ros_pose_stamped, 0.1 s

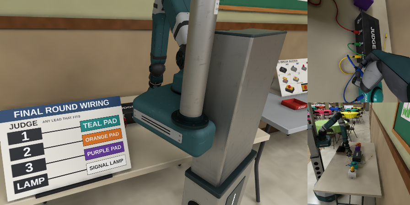R 382 -171 104, -36 -33 -87, 86 25 -45, 1, tips 18 35 105, 19 57 107, 6 45 62. Base. Camera -287 526 583, 64 -65 -41, -70 -71 4
pose: {position: {x: 0.3817, y: -0.1713, z: 0.1043}, orientation: {x: -0.561, y: -0.789, z: 0.245, w: 0.052}}
gripper: {position: 0.0007}
thumb: {thumb_x: 0.0184, thumb_y: 0.0355, thumb_z: 0.1048}
index: {index_x: 0.0187, index_y: 0.0574, index_z: 0.1073}
middle: {middle_x: 0.0065, middle_y: 0.0450, middle_z: 0.0621}
base: {forward: 0.0000, left: 0.0000, turn_left: 0.000}

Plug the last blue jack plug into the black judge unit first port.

pose: {position: {x: 0.3658, y: -0.1183, z: 0.0944}, orientation: {x: -0.492, y: -0.831, z: 0.255, w: 0.055}}
gripper: {position: 0.0004}
thumb: {thumb_x: 0.0199, thumb_y: 0.0513, thumb_z: 0.0963}
index: {index_x: 0.0223, index_y: 0.0403, index_z: 0.0954}
middle: {middle_x: 0.0065, middle_y: 0.0442, middle_z: 0.0627}
